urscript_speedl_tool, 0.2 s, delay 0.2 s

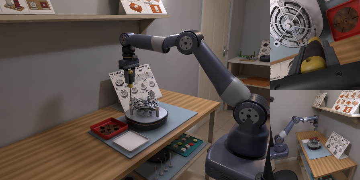R -43 287 1045, -1 100 1, -76 0 -66, 33. Base. Camera 571, -2 31 95, 100 5 0

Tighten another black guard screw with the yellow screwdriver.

speedl(in_tool([0.001, 0.004, 0.005, 0.00, -0.01, 0.72]), a=5)
rq_move(254)
set_base([0.000, 0.000, 0.00])
